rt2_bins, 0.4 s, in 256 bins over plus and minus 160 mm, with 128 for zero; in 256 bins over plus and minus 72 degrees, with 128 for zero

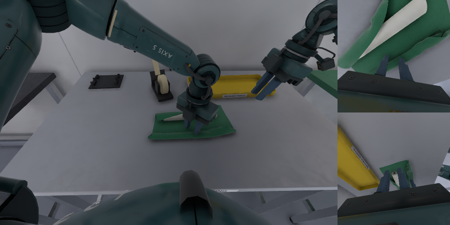R 493 -224 126, -3 26 -96, -99 -15 -1, 22. L 404 -28 27, 0 0 -100, -56 -83 0, 28. Base. Head 8 45. Camera 109 11 390, 70 10 -71, 14 -99 0

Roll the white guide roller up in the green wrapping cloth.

0 128 128 128 128 128 128 204 93 121 128 128 127 128 189 128 128 128 128 128
